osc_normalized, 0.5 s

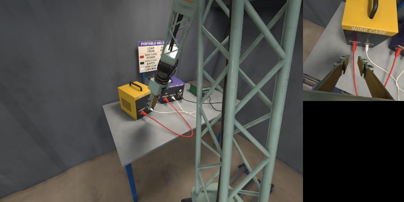R 659 -174 203, 34 9 -94, 26 -97 0, 38. Base. Camera 58 166 678, 74 -41 -54, -49 -87 0

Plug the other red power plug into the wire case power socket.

[-0.032, -0.007, 0.030, 0.000, 0.000, 0.000, 0.57, 0.000, 0.000, 0.000]
